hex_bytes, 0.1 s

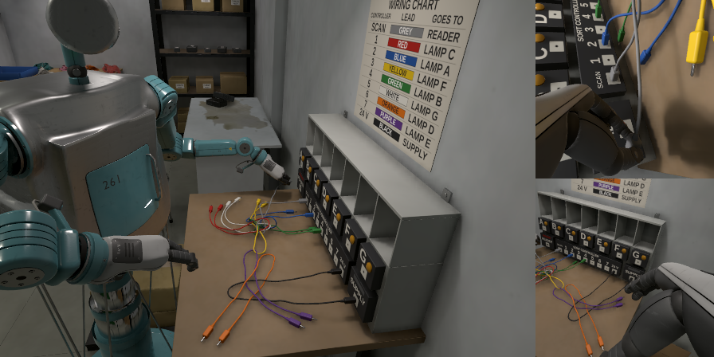R -180 397 430, -6 85 52, 97 -8 24, 96, tips 15 -12 123, 21 106 124, 4 106 125. L 91 623 1185, 53 70 47, -65 -1 76, 6, tips 15 -32 124, 15 -60 126, 7 -45 63. Base. Camera 692, 1 46 89, 100 -3 0

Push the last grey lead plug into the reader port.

8008008008008008000008008008008008008008008008008047C08148E28238DEFFF8007E67F38068137F3800800800800800800
